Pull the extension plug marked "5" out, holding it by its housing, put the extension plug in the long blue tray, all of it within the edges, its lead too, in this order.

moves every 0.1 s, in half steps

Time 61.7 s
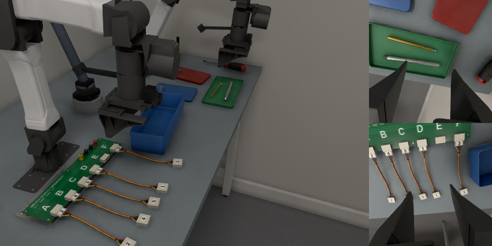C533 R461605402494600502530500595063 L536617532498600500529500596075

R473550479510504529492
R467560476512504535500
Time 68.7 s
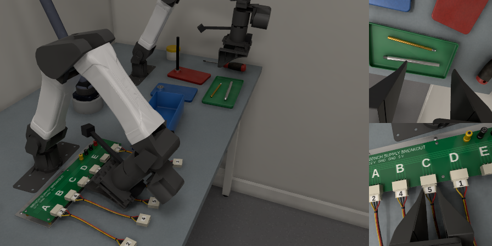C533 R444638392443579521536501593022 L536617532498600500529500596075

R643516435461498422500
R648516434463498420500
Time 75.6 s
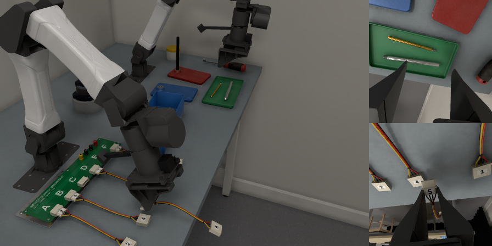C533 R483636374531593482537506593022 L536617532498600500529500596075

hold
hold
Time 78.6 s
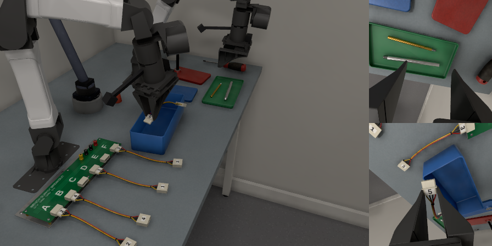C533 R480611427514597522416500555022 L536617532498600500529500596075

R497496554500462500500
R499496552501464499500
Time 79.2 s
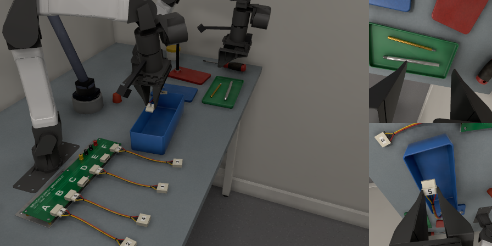C533 R479610439508597525404500528022 L536617532498600500529500596075

R501498507
hold
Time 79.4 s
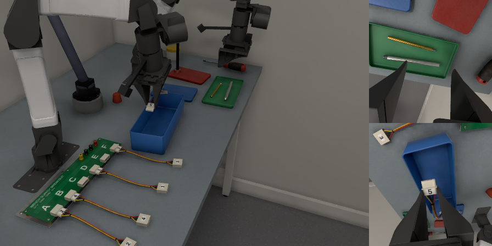C533 R479610440507597525404500527022 L536617532498600500529500596075

hold
hold
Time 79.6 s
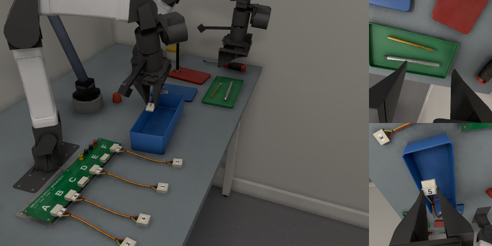C533 R479610440507597525404500527022 L536617532498600500529500596075

R501518504496498501500
R503540503491498502500
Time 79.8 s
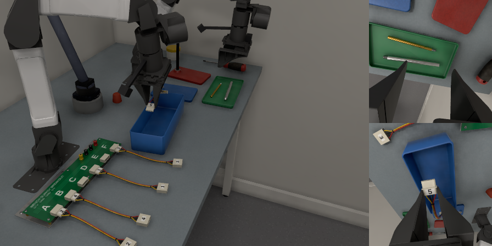C533 R479611440507597524404501526022 L536617532498600500529500596075

R504570504486500505500
R505586506484500506500
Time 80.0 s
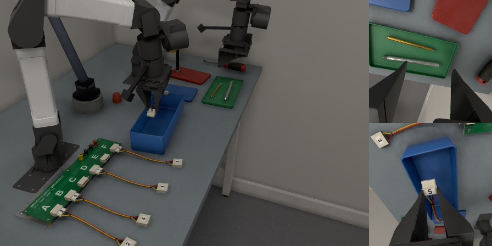C533 R479617440506598520403501526022 L536617532498600500529500596075

R503596506486500505500
R501592501491500502500
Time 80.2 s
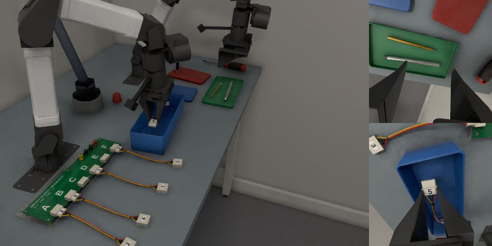C533 R480626441504599515403500526022 L536617532498600500529500596075

R500578500
R500564500
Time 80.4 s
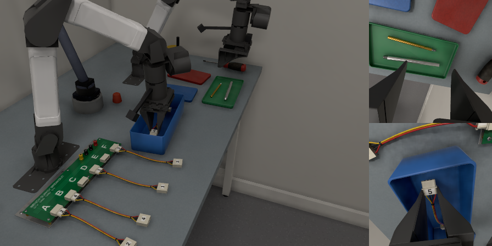C533 R480634441504599513403500526022 L536617532498600500529500596075

R497546500
R497532500
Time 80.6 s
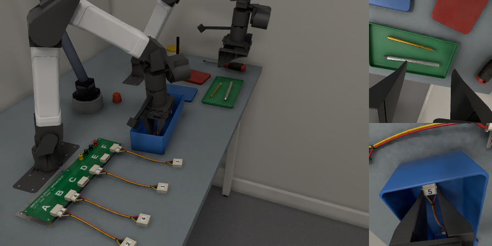C533 R480639441504599514403501526022 L536617532498600500529500596075

R499518499
R500508500499500501500
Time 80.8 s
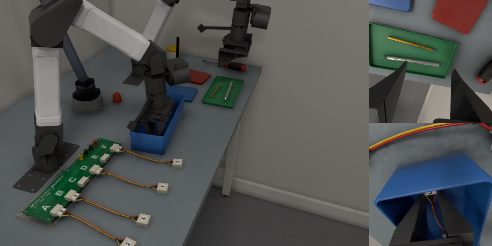C533 R480641441504599514404501526022 L536617532498600500529500596075

hold
hold
R500500500500500500500
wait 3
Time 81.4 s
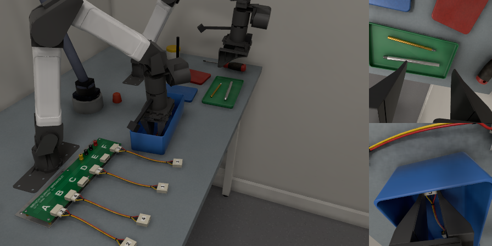C533 R480641441504599513403500526022 L536617532498600500529500596075

R500500500500500500510
R500500500500500500508
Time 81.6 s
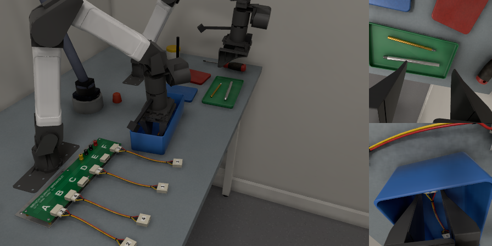C533 R480641441504599513404500526030 L536617532498600500529500596075

hold
hold
R499494501
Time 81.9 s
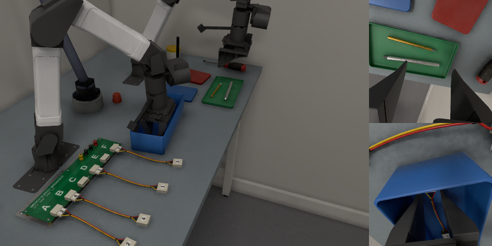C533 R480641441504599513403500526030 L536617532498600500529500596075

R497476500499500501500
R497452497
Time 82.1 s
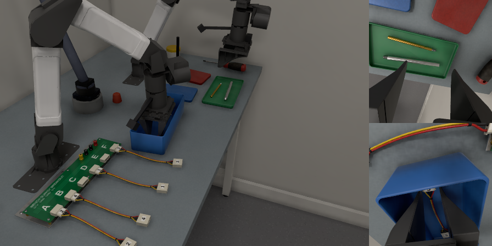C533 R479638440503599512403499526030 L536617532498600500529500596075

R503420500
R504406502
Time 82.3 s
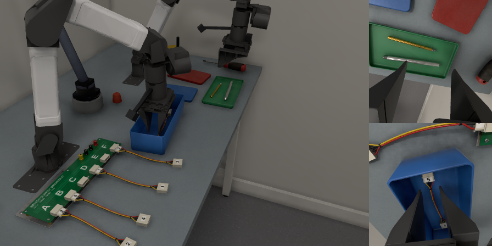C533 R480630440503599513404500526030 L536617532498600500529500596075

R503408503
R497422503500500500540
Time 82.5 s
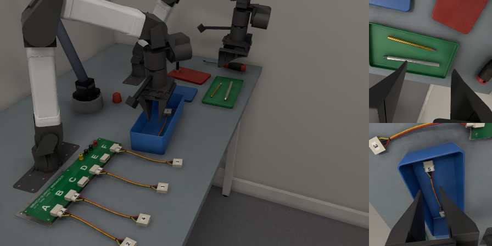C533 R480623441503599513403500526030 L536617532498600500529500596075

R496444501500500500540
R497464500500500500540
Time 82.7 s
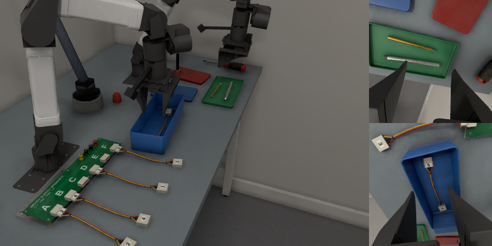C533 R480617441503599513403500526055 L536617532498600500529500596075

R499482501501500499520
R501490501
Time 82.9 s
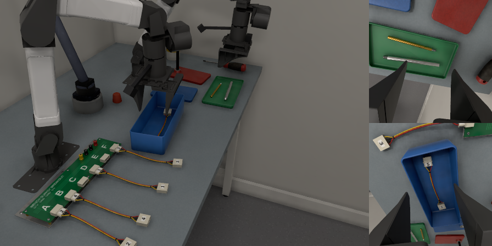C533 R479616440503599513403499526075 L536617532498600500529500596075

hold
hold
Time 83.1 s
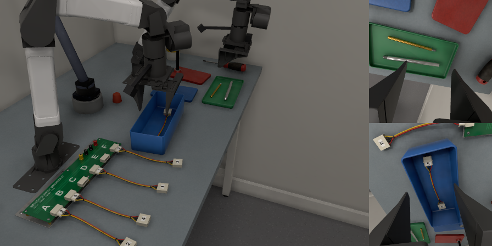C533 R480616441503599513403500526075 L536617532498600500529500596075

hold
hold
